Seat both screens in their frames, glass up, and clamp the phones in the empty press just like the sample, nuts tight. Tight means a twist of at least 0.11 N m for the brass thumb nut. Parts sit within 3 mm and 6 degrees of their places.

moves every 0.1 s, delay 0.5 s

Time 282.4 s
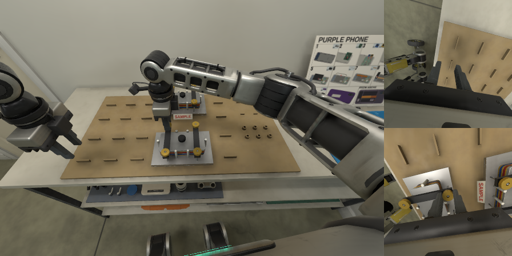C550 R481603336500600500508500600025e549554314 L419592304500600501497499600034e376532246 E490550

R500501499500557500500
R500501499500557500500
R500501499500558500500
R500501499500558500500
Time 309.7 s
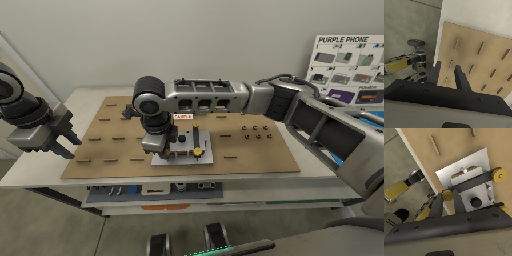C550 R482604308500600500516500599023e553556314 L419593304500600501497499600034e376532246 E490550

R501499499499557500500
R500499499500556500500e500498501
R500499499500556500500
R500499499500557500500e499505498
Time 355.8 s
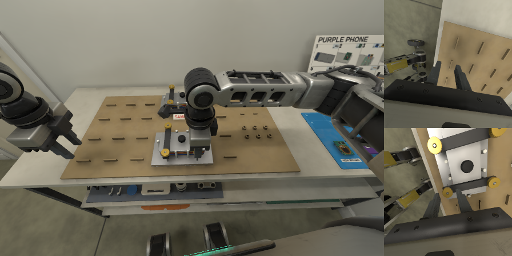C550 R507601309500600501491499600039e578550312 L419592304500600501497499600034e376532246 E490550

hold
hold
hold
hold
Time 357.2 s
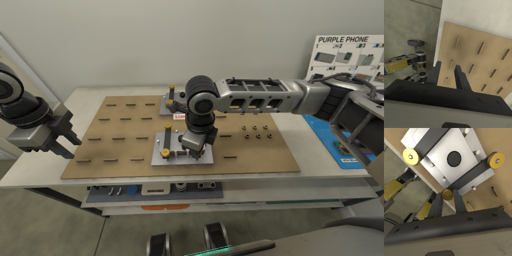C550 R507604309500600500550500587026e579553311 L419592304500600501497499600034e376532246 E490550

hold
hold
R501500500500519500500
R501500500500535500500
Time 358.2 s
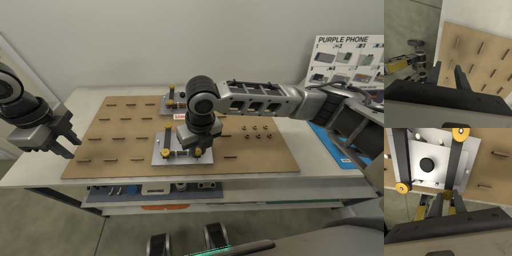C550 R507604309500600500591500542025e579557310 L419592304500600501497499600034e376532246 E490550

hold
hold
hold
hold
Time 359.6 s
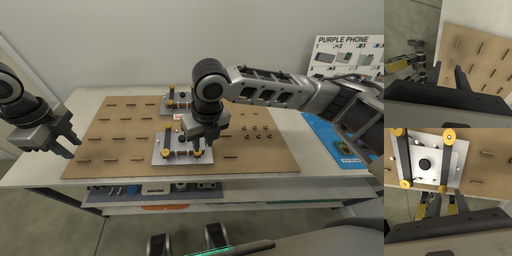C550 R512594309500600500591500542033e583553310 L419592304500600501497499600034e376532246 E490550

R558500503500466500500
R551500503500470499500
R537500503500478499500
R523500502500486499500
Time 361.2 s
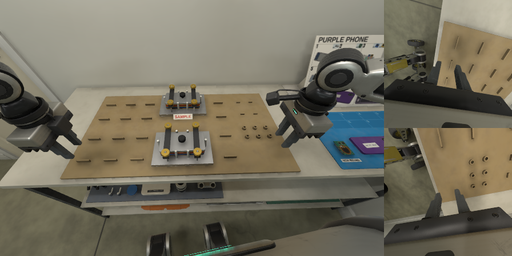C550 R569593313500600500497500600033e626537269 L419592304500600501497499600034e376532246 E490550

hold
hold
hold
hold
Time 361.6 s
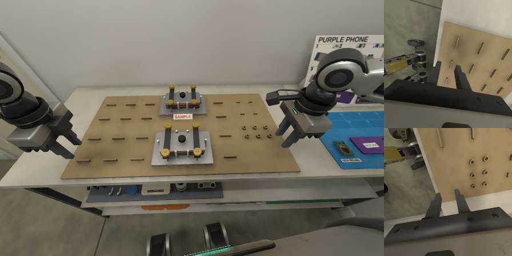C550 R569593313500600500497500600033e626537269 L419592304500600501497499600034e376532246 E490550

done
